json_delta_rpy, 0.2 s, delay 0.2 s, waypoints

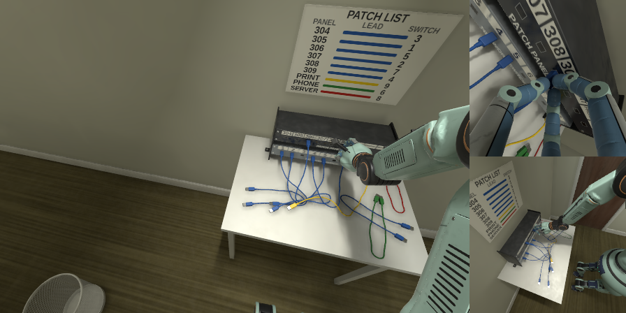R 608 -74 174, 79 0 -61, 32 -85 42, 9, tips 0 -6 148, 13 8 146, -7 14 149. Base. Camera 43 227 758, 61 13 -78, 21 -98 0

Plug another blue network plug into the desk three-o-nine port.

{"arm": {"position": {"x": 4.3, "y": -1.9, "z": -0.1}, "rotation": {"roll": 0.0, "pitch": -0.3, "yaw": -0.4}, "grip": 0.18, "thumb": {"thumb_x": 0.0, "thumb_y": -19.5, "thumb_z": -2.0}, "index": {"index_x": 4.0, "index_y": 3.0, "index_z": 0.0}, "middle": {"middle_x": -11.3, "middle_y": -2.8, "middle_z": -2.9}}, "base": {"forward": 0.5, "left": -0.2, "turn_left": -0.1}}
